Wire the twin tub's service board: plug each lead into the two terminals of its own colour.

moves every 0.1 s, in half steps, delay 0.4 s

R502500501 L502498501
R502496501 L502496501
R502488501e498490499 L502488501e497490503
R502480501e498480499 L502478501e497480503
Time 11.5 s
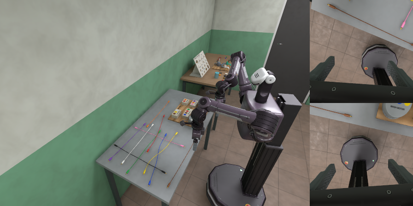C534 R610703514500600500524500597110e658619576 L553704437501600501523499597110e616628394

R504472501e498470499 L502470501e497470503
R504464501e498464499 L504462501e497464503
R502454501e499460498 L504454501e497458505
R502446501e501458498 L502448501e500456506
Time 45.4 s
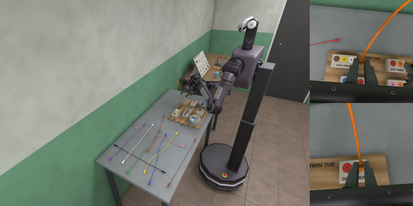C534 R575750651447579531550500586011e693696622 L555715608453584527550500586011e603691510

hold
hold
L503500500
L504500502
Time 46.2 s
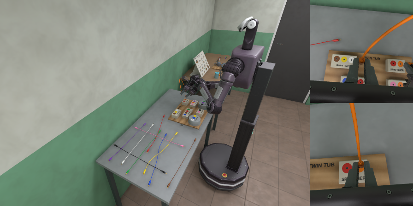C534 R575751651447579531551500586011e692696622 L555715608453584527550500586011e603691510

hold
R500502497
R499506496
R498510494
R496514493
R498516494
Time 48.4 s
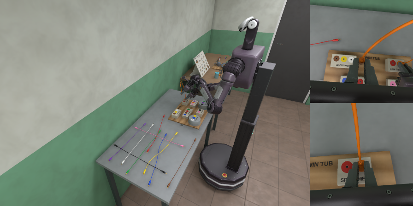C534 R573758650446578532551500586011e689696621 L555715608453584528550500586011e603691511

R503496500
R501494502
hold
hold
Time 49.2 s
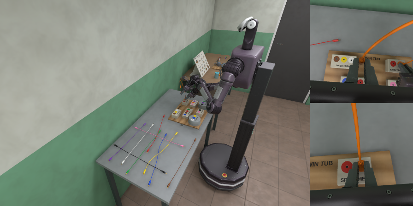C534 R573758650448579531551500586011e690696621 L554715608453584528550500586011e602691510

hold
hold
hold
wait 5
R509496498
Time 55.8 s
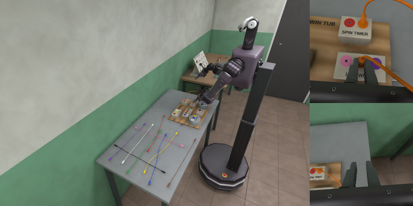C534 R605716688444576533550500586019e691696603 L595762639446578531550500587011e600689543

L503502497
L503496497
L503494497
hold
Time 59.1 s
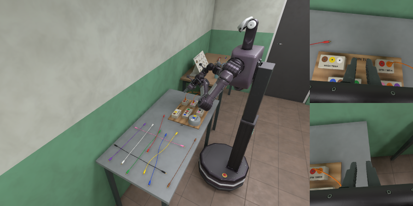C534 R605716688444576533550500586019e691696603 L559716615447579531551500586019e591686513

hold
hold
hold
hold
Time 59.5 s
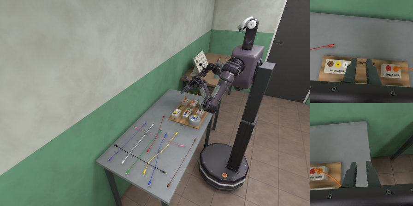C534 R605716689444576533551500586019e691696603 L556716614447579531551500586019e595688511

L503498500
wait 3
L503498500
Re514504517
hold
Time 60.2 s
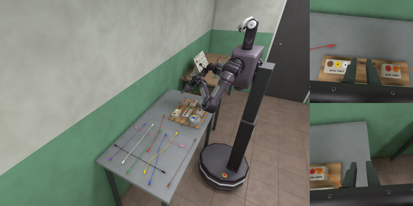C534 R605716689444576533551500586019e691696603 L556716614447579531551500586019e594688512

hold
hold
hold
hold
B502506505
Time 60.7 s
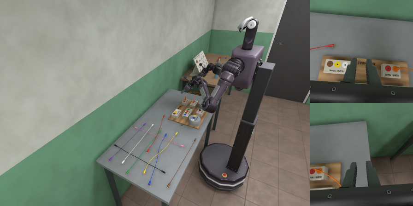C534 R605716689444576533551500586019e693696605 L556716614447579531551500586019e594688512

B507516514
L499500496 B512527524
B516537532
B519546539
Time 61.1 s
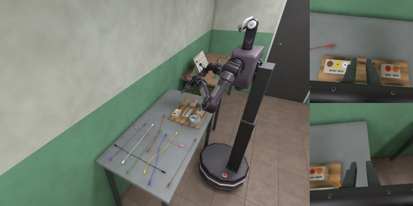C534 R604716688443576533550500587019e692696605 L556716614447579531550500587019e594688511

B521553545
B522557549
B523559551
B523558551
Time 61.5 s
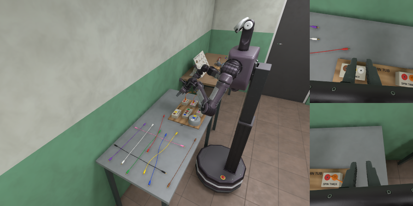C534 R582716676441576528543500590019e680696601 L540716598444579526543500590019e588688501

B522556549
B520551544
B517545539
B514536532
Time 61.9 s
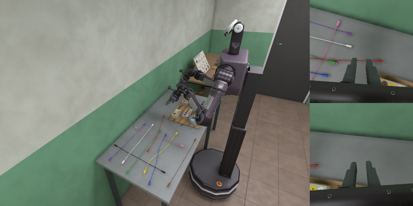C534 R542716645438576519529500596019e651696586 L512716562441579518529500596019e574688474

B511526523
B507515513
hold
hold
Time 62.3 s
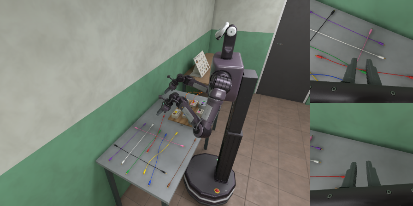C534 R510716611436576510515500599019e623696566 L492716524439579510515499599019e565687443

hold
hold
hold
hold
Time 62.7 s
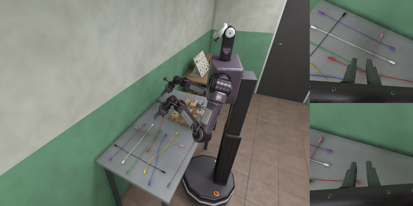C534 R505716606435576509513500599019e618696563 L489716518439579508513500599019e563687439

hold
hold
hold
hold
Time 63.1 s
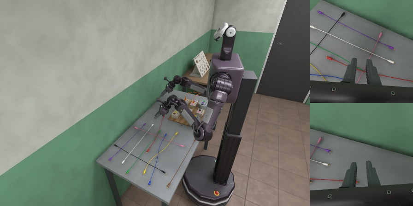C534 R506716607435576508513500599019e619696564 L490716519439579508513500599019e564688439

R504502499501498498517 L501502498498502499514
R503508495505494494500 L500508492493506498500
R504518493510490491500 L497516484488512495500
R506526492514486485500 L494524479483516493500
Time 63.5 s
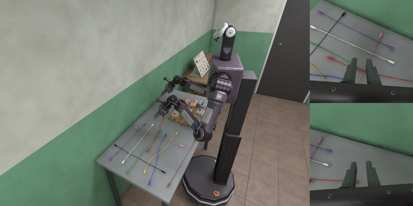C534 R505716606435576508513500599019e619696563 L489716519439579508513500599019e564688439

R507536489519480480500 L492532473476522491500
R507544488524474476500 L489540466471528488500
R508552485529470470500 L485550459464534484500
R509556483531466465500 L484554455459538481500
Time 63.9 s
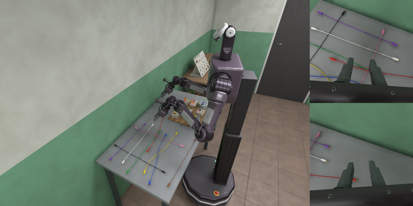C534 R506719605439579509507494600036e620696567 L488719517442581507520506598033e567689440

R509558481534462460500 L482554455454542481500
R509558481536460460500 L482556453452544479500
R509558483536460460500 L481554451452544479500
R509556483536462460500 L483554453454544479500
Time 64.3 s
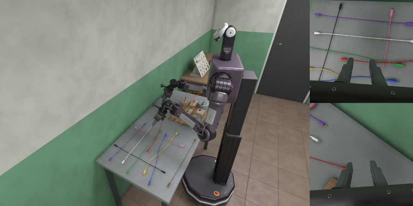C534 R507731602457589516479473594036e620695587 L485730508453588496547529584033e571692444

R509556481536462462500 L482552455454544479500
R507556481534460462500 L482554455452544479500
R507554481534460460500 L481554458452544481500
R505552482536460460500 L482552462454544479500
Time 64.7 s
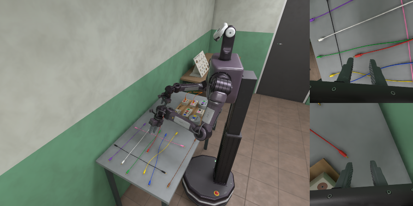C534 R509743599476593529447463576036e612692599 L481741499462590480573543554033e566690444

R504546486536462460500 L486546467454544479500
R503536489534462462500 L490538474454544481500
R504524493531464465500 L492530481454542481500
R503516497528468468500 L495522489459540481500
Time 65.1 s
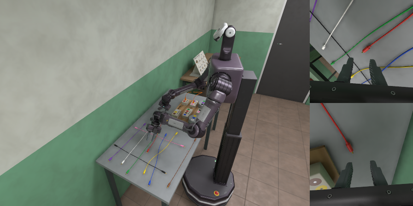C534 R510757595493585553415468541036e592685602 L476755488466584457592539503033e553685446

R502508499522476475500 L497512497464534484500
R502502499519480480500 L501506502471528486500
R502500499514484485500 L501500502476522491500
R502498499510490491500 L502498501481518493500
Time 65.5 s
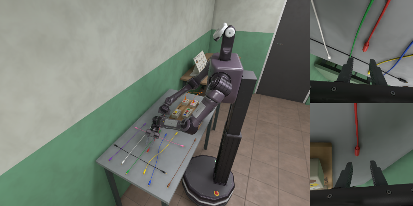C534 R510764593498570571401487510036e579682594 L473763484461571442591519462033e544680453

R502496499505496494500 L502498501488510495500
R502498499501498498500 L502498499495506497500
hold
L502498501500500500500
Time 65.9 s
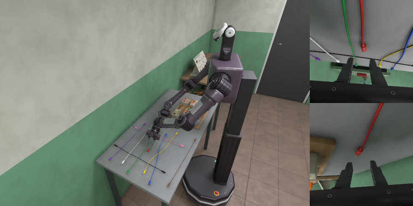C534 R509764593497563578400498497036e575680589 L473764484455563437584504445033e541679457

hold
hold
hold
hold
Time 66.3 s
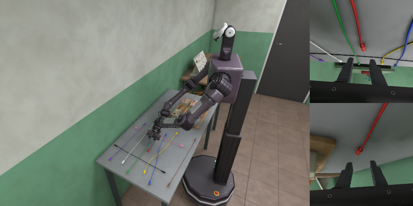C534 R509764593497561579400500496036e574680588 L473764484454562436581500442033e540678458

hold
R502498501
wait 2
R503500503 L501500498
R504504505 L501504498
R504514507 L501512498
R504522507498502501500 L501520496
R504526505 L501526496
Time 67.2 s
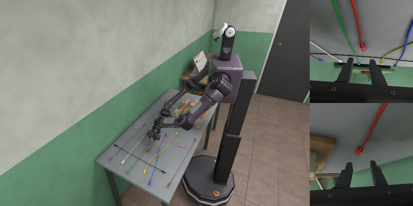C534 R509764593497562579400500496036e574680588 L473764484454562436581500442033e540678458

R503524503 L501524498
R502518501 L502518499
R502510499501500502478 L502512499500500500481
R504504501
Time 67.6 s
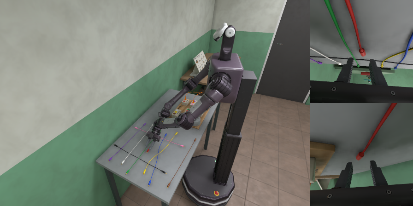C534 R510769595498562578400500497036e573680586 L472769483454562436581500442033e541679461

hold
hold
hold
hold
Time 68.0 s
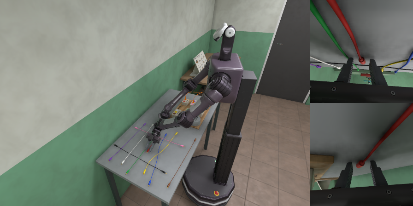C534 R509772595497562579400500497036e572679583 L472772483454562436582500442033e541679465

R501498502500500500486 L502498499500500500486
hold
hold
hold
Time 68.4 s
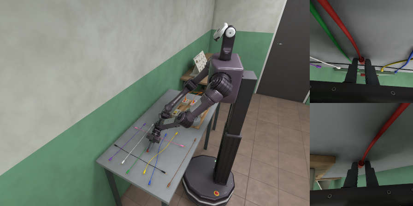C534 R510772595497562579400500497014e572680583 L472772483454562436582500442014e541679465

hold
R502494501 L502494499
R502488501 L502488499
R504484499497502503500 L504482499502498501500
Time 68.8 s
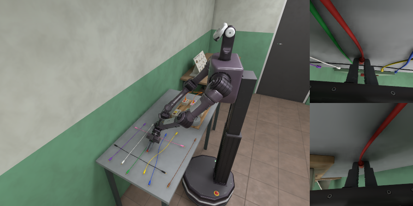C534 R510772595498562579400500497011e572679582 L472772483454562436582500442011e541679465

R504482499492506509500 L504480499509494503500
R504482501490512514500 L504482501517488507500
R504484501485518519500 L505484503521482508500
R504482499480522525500 L506482505528478510500
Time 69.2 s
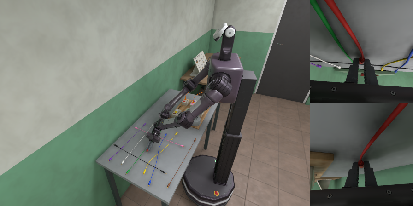C534 R510770595497563578400499497011e573680585 L472770483455562436582501443011e541679462

R502476499476526530500 L507476508536474514500
R500466500471532536500 L509468514545468516500
R499458498469536541500 L510458518550464518500
R499452496467538543500 L511450522550462518500
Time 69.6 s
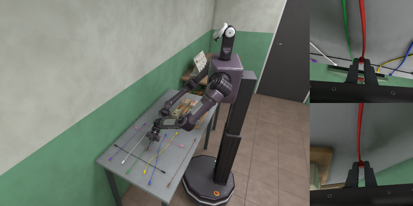C534 R510767595497569572401488508011e576681591 L473767484458568441587512452011e542679457

R496446495465538544500 L511446528552460520500
R494442495465540544500 L511442530552460520500
R494440495465540544500 L511442530552462520500
R493440496465538544500 L512442532554462519500
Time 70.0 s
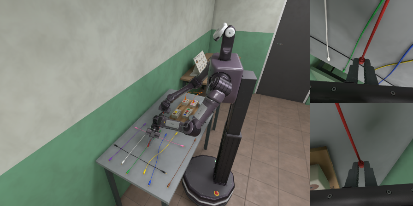C534 R509760594492582556414466537011e588684601 L474760487462582457592535484011e549682446

R492440494466538546500 L512442532554460519500
R494440494468538545500 L510442533552460520500
R494440494467538543500 L511440534552462520500
R491442492465538544500 L511440534552462520500
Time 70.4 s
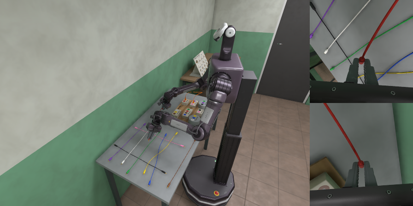C534 R508745593474590535449456574011e607688605 L477745494458589483583545534011e566689441

R489442493465538544500 L510442533552462520500
R492442494469534541500 L508444533548464519500e546510521
R492446494473530535500 L507446531543468516500e536508520
R493454496478526530500 L508454527536474514500
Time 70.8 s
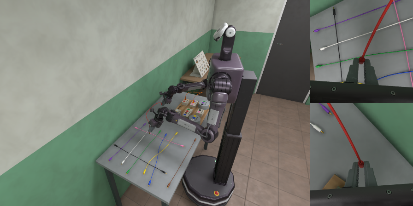C534 R506732592452585523488468594011e619690604 L479732502448585505560533572011e579693444

R494462495480522525500 L506462521531478512500
R496472495487516519500 L505470515523484508500
R499480496491512513500 L504478511516488505500
R499488498494506508500 L502488508509492503500
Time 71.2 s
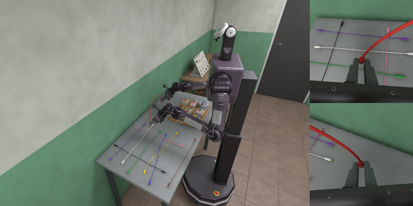C534 R504722591437575519514487598011e625690603 L480722507436575516539514591011e587694447

L503494503
L502496499501500502500
R502498499 L502498499
hold
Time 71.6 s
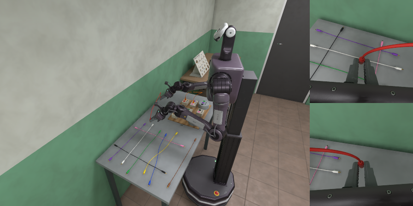C534 R503716590430568520527499596011e628690603 L481716511430569519527501596011e591695448

hold
hold
hold
R501498498 L501500498
R501498496
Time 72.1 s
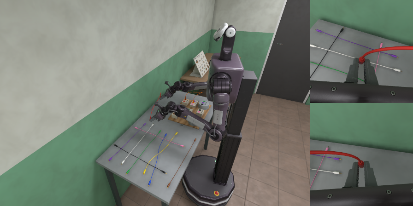C534 R503716590429568519527500596011e628690603 L481716511429568519527500596011e591695448

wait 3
B498498499
B492493494
B484484488
B475476482
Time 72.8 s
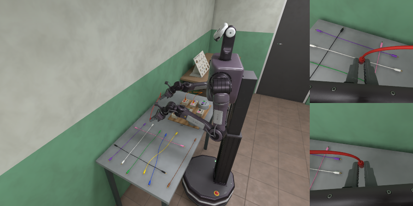C534 R503716590429568519527500596011e628690603 L481716511429568519527500596011e591695448

B468469477
B462464472
B457460469
B454458467
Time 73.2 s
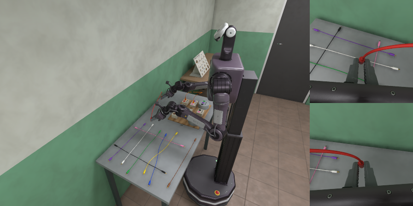C534 R507716593430568521529500596011e634690605 L483717515430568521529500596011e594695451

B453456466
B454457466
B456459468
B459462470
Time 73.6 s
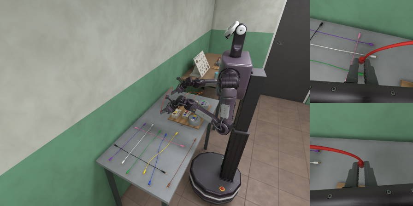C534 R535716613432568526536500593011e661690614 L505716537432568526536500593011e609695463

B464466474
B471472479
B478479484
B487487490
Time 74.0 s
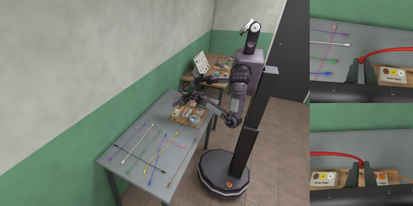C534 R571716634435568533545500589011e696690621 L533716562435568533546501589011e628695478

B495495496
hold
hold
hold
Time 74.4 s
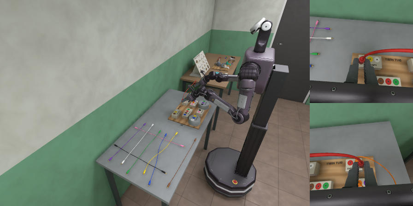C534 R597716647437568538552500586011e721690625 L555716577437568538552501585011e644695487

hold
hold
hold
hold
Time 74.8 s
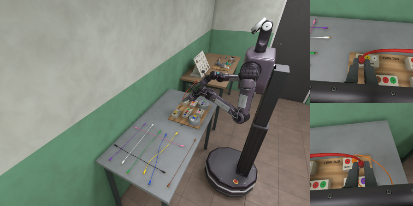C534 R597716647438568538552500585011e721690625 L554716577438568538552500585011e643695487

hold
hold
hold
R482498490499500498500 L497496521497500495500
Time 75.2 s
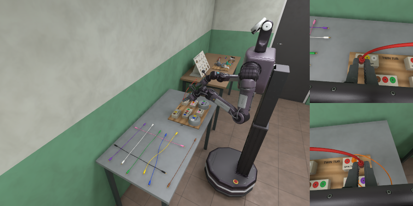C534 R598716647437568538552500585011e722690625 L555716577437568538552500585011e644695486

R456498481498500497500 L490496547492498488500
R429502472497500495500 L480498572489498479500
R416510469495498492500 L474498586486498475500
R417528475493498490500 L481494577489498479500
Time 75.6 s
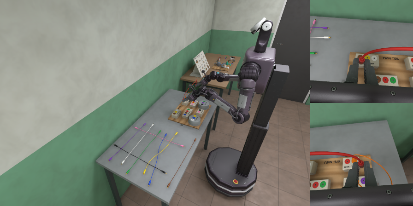C534 R597716647437568538552500585011e722690625 L555716577438568538552500585011e644695487

R431546485493498490500 L490492554492500484500
R453564497495498492500 L499494527496500491500
R471578507496498493500 L504494507499500498500
R485588510496500493500
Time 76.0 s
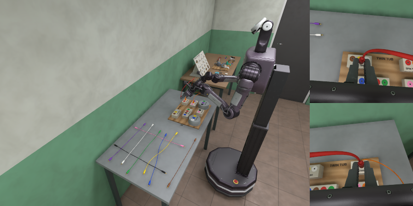C534 R581718641441573535552500586011e700692624 L550716594449580530551500586011e626694508

R491588508
R496582505499500498500
R500570500
R502546499
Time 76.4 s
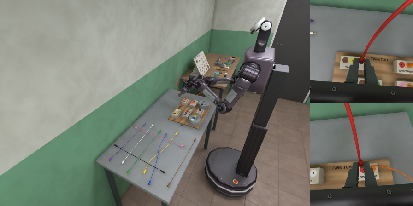C534 R570733642446578532551500586011e690693619 L549715600453584528551500586011e623692513

R503522498
R504508500
hold
R502498499
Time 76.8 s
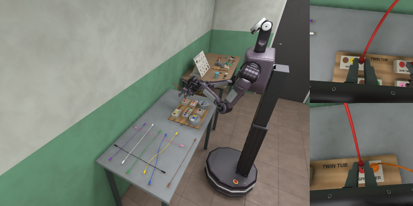C534 R569749643447579531551500586011e688692617 L549715600453584528551500586011e623692513

hold
hold
R502502499
R502506499
